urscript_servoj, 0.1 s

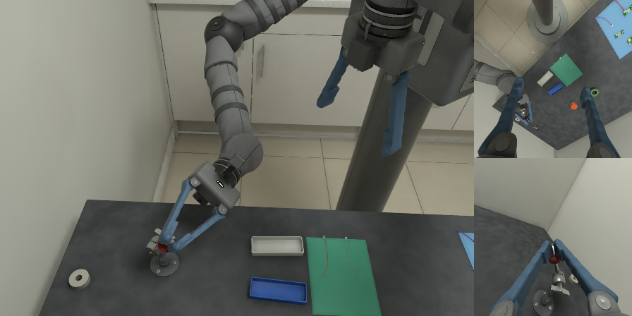R joints 64 15 -97 83 -27 -53 -91, 695 119 948, 86 51 0, 40 -68 61, 6. L joints 109 48 -82 125 -110 125 -138, 376 177 1130, 0 0 -100, -9 100 0, 124. Camera 770 484 1522, -34 -61 -72, -87 49 0
servoj([1.1116, 0.2533, -1.6965, 1.4459, -0.4738, -0.9170, -1.5869]) # right
rq_move(243) # right
servoj([1.9016, 0.8360, -1.4296, 2.1810, -1.9257, 2.1809, -2.4136]) # left
rq_move(0) # left

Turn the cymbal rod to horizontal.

servoj([1.1426, 0.2222, -1.7729, 1.4241, -0.4600, -0.9589, -1.7158]) # right
rq_move(255) # right
